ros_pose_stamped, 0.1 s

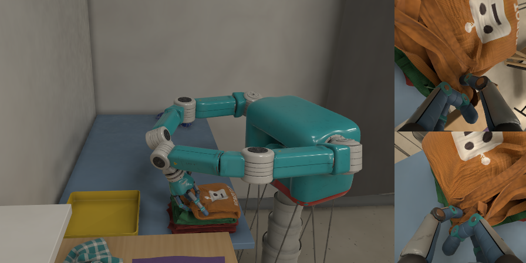R 459 -50 108, -45 14 -88, 89 14 -43, 4, tips 0 -4 121, -17 0 79, 0 13 124, -98 0 106. L 484 82 107, -45 13 -88, -89 -13 43, 6, tips 0 6 122, -17 0 79, 0 -13 125, -98 0 106. Base. Camera 903 980 786, -39 -84 -38, -91 41 4
right_pose: {position: {x: 0.4594, y: -0.0497, z: 0.1077}, orientation: {x: -0.648, y: -0.722, z: 0.102, w: 0.219}}
right_gripper: {position: 0.0035}
right_thumb: {thumb_x: 0.0000, thumb_y: -0.0044, thumb_z: 0.1206}
right_index: {index_x: -0.0173, index_y: 0.0000, index_z: 0.0789}
right_middle: {middle_x: 0.0000, middle_y: 0.0126, middle_z: 0.1245}
right_ring: {ring_x: -0.0981, ring_y: 0.0000, ring_z: 0.1064}
left_pose: {position: {x: 0.4844, y: 0.0818, z: 0.1074}, orientation: {x: 0.720, y: -0.651, z: -0.217, w: 0.104}}
left_gripper: {position: 0.0062}
left_thumb: {thumb_x: 0.0000, thumb_y: 0.0062, thumb_z: 0.1222}
left_index: {index_x: -0.0171, index_y: 0.0000, index_z: 0.0793}
left_middle: {middle_x: 0.0000, middle_y: -0.0134, middle_z: 0.1248}
left_ring: {ring_x: -0.0981, ring_y: 0.0000, ring_z: 0.1063}
base: {forward: 0.0000, left: 0.0000, turn_left: 0.000}

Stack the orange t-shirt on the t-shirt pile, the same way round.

right_pose: {position: {x: 0.4634, y: -0.0527, z: 0.1038}, orientation: {x: -0.649, y: -0.723, z: 0.101, w: 0.214}}
right_gripper: {position: 0.0003}
right_thumb: {thumb_x: 0.0000, thumb_y: 0.0002, thumb_z: 0.1178}
right_index: {index_x: -0.0173, index_y: 0.0000, index_z: 0.0795}
right_middle: {middle_x: 0.0000, middle_y: 0.0006, middle_z: 0.1185}
right_ring: {ring_x: -0.0978, ring_y: 0.0000, ring_z: 0.1064}
left_pose: {position: {x: 0.4884, y: 0.0786, z: 0.1037}, orientation: {x: 0.721, y: -0.651, z: -0.215, w: 0.102}}
left_gripper: {position: 0.0000}
left_thumb: {thumb_x: 0.0000, thumb_y: 0.0002, thumb_z: 0.1182}
left_index: {index_x: -0.0173, index_y: 0.0000, index_z: 0.0795}
left_middle: {middle_x: 0.0000, middle_y: -0.0007, middle_z: 0.1187}
left_ring: {ring_x: -0.0983, ring_y: 0.0000, ring_z: 0.1061}
